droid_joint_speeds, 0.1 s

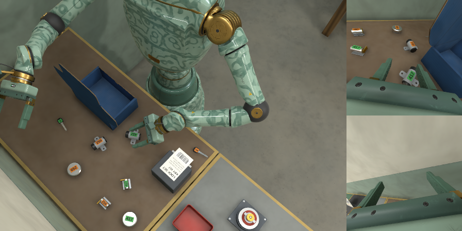R joints 68 22 -39 87 46 -63 -121, 717 -126 397, 91 32 -27, 24 -93 -29, 110. L joints 38 54 -69 115 24 -28 -133, 466 126 76, 62 -60 -51, -69 -73 2, 63. Torso joints 366. Base. Camera 758 511 1324, -34 -23 -91, -57 83 0

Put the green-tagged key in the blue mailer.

[-0.61, 0.32, 0.05, -0.17, -1.25, 1.88, -0.56, 0.13, 0.98, -0.14, -1.07, -0.19, 0.93, 0.26, -0.87, 0.43, 0.000, 0.000, 0.000, 0.00]
